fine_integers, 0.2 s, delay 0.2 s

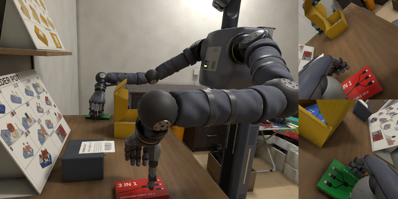R 642 -208 794, 0 0 -100, 21 98 0, 71, tips 15 3 124, 21 89 125, 4 90 125, -13 89 122, -27 83 111. L 515 428 845, 0 -1 -100, -3 100 -1, 81, tips 15 1 124, 21 -94 126, 4 -95 125, -12 -95 122, -28 -96 107. Base. Camera 621 859 1133, -23 -95 -22, -97 22 5
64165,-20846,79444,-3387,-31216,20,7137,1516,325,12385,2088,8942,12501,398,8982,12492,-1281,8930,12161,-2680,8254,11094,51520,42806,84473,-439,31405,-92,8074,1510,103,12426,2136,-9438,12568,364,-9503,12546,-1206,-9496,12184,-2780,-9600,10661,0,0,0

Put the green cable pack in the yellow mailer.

64026,-20808,80879,-3387,-31214,26,5536,1512,1516,12387,2092,8340,12500,398,8686,12492,-1291,8777,12162,-2790,8609,10897,51521,42815,84468,-440,31406,-93,8091,1504,134,12428,2132,-9401,12566,367,-9520,12547,-1203,-9513,12183,-2759,-9602,10704,8,0,2
